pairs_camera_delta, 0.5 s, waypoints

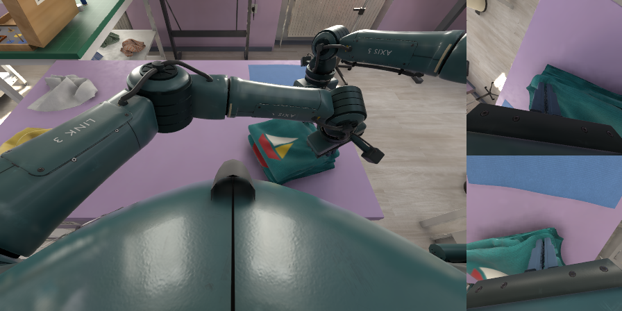R 218 -119 591, -1 64 77, 93 -28 25, 4. L 261 -13 518, 33 33 88, -86 49 14, 4. Base. Head 0 57. Camera 1311, 0 -54 -84

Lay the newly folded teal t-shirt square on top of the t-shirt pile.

R: position x=+4 y=+1 z=+3 rotation rx=-0.2 ry=+0.3 rz=+0.0 grip=+3 | L: position x=+2 y=+0 z=+3 rotation rx=+0.1 ry=+0.1 rz=+0.0 grip=+3 | base forward=+0 left=+0 turn_left=+0.0
